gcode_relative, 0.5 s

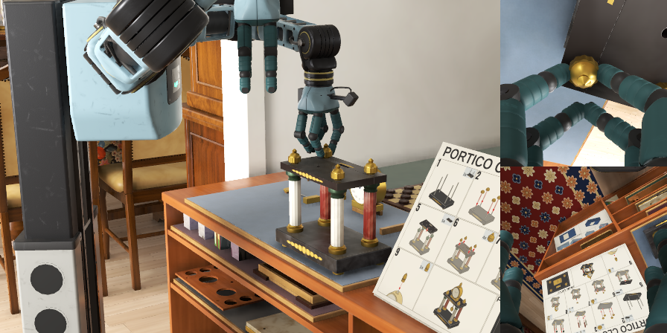R 268 -231 424, 0 0 -100, 0 100 0, 112, tips 19 -66 131, 19 66 131, -19 66 131, -19 -66 131. L 387 214 208, -1 0 -100, -65 -76 0, 18, tips 19 17 130, 19 -17 130, -19 -5 127, -19 6 127. Base. Camera 276 -1463 603, -2 97 -25, 100 1 -2

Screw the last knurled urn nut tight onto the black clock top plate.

T2 G91 G1 X17.6 Y3.4 Z-0.3 A-0.3 B0.0 C-58.5 S2.6
T2 M100 (thumb) 0.2 0.9 0.2
T2 M100 (index) 0.0 -1.0 1.0
T2 M100 (middle) 0.0 -2.1 2.0
T2 M100 (ring) 0.0 2.1 1.1
